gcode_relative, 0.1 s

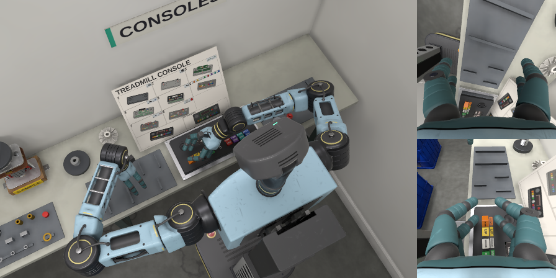R 349 102 122, 2 79 -62, 100 -2 2, 27, tips 19 -22 131, 19 22 131, -19 22 131, -19 -22 131. L 367 344 130, 0 0 -100, 96 28 0, 112, tips 19 66 131, 19 -66 131, -19 -66 131, -19 66 131. Base. Camera -118 263 1435, 34 -17 -92, -45 -89 0

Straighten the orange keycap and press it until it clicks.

T1 G91 G1 X-0.5 Y-0.1 Z-6.2
